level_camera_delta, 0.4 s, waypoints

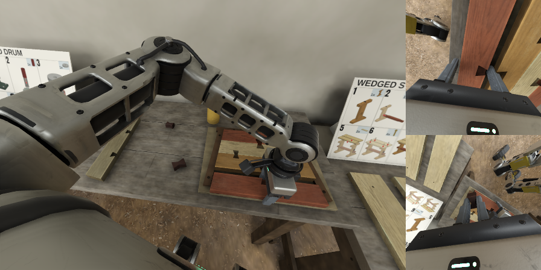R 369 205 83, 0 100 0, -78 0 -62, 15. L 181 433 182, 0 100 -1, 13 0 99, 66. Base. Head 24 48. Camera 1242, 0 74 67, 100 0 0

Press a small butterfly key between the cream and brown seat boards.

R500500500500500500485 L500492499524500497500 B500500500
